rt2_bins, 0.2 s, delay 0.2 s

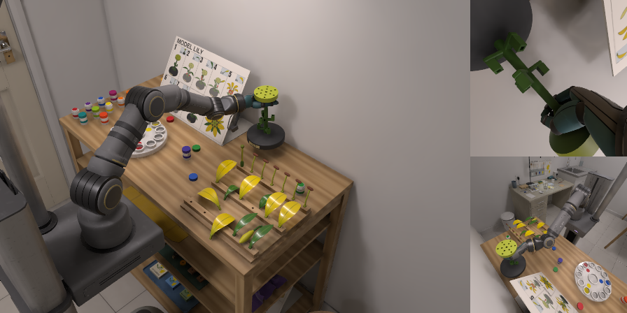R 737 -16 221, 50 -87 2, 87 50 -1, 0, tips 13 39 101, 18 43 99, 4 34 88. Base. Camera -242 -806 1022, 54 55 -64, 71 -70 0

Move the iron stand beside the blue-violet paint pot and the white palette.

0 116 132 145 128 128 129 255 128 128 128 128 128 128 129 125 129 128 128 128
